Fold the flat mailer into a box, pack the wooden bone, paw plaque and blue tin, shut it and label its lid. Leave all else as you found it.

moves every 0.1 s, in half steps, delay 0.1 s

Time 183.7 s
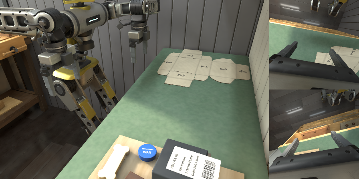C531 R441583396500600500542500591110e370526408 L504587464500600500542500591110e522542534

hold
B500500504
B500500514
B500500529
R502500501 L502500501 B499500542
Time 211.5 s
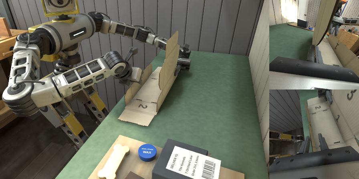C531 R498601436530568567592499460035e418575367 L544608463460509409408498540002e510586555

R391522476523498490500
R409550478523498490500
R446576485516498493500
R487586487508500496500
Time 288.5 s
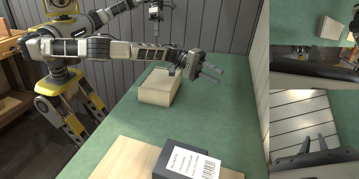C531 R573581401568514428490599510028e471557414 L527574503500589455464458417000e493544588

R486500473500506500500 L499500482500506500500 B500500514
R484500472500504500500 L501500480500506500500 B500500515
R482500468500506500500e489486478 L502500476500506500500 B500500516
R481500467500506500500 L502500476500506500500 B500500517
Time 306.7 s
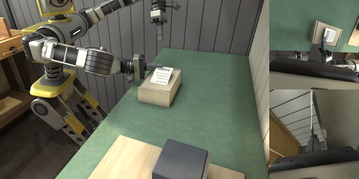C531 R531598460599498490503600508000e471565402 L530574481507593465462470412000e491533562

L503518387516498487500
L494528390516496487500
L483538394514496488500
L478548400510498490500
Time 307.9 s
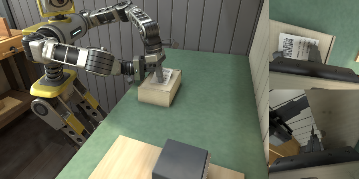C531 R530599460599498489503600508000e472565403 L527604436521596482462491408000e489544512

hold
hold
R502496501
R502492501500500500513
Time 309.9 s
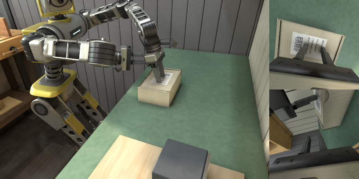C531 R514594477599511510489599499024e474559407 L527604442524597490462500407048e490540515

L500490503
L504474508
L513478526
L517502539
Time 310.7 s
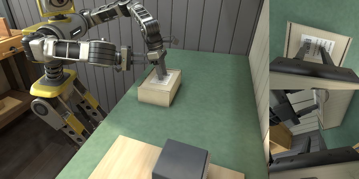C531 R514594477599511510489599499024e474559407 L530604449524596490462500407048e492539521

L498510499
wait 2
R498494509500498500518 L497462503502500501504
R496486517500496500534 L496412505502500501528
R495480522 L497378510
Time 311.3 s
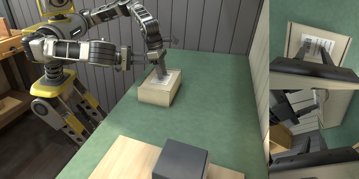C531 R514593478599511511489599499041e474559408 L530601449524597491462500407052e491538521

R496482520500498500512 L497378516500500500514
R497488516500498500500 L502398517
R497490513500498500500 L502426514
L501462508
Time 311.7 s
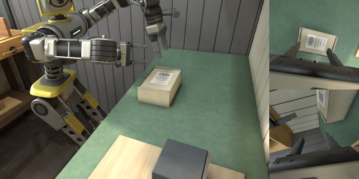C531 R513590482599511512489599499070e475558410 L530576452524597491462500407090e488527524

L500488503
R500500500
hold
R497496503500498500503
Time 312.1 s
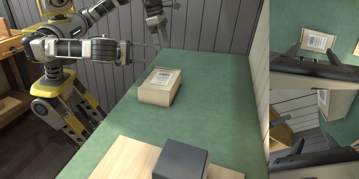C531 R513589483599511513490599499070e475557411 L530571453524597491462500407090e487526524

R492472514
R487448523500498500503e503470513
R484444526500496500500e502466514
R487454520e501472511
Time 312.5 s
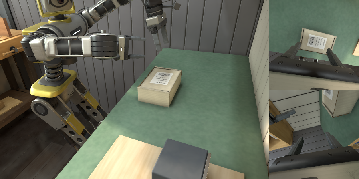C531 R511581487598511515489599498076e475554412 L530571453524597491462500407090e487526524

R493474512
hold
hold
hold
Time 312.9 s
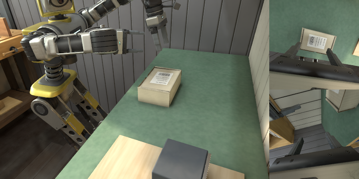C531 R509576489598511516489599498076e475550414 L530571453524597491462500407090e487525524

hold
hold
hold
hold
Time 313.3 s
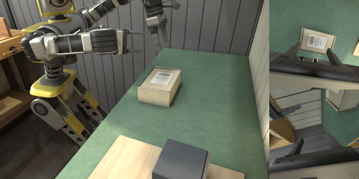C531 R509576489598511516489599498076e475550414 L530571453524597491462500407090e487525524

hold
hold
hold
hold
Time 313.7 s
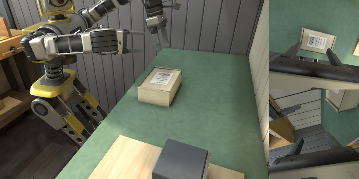C531 R509576489598511516489599498076e475550414 L530571453524597491462500407090e487525524

done
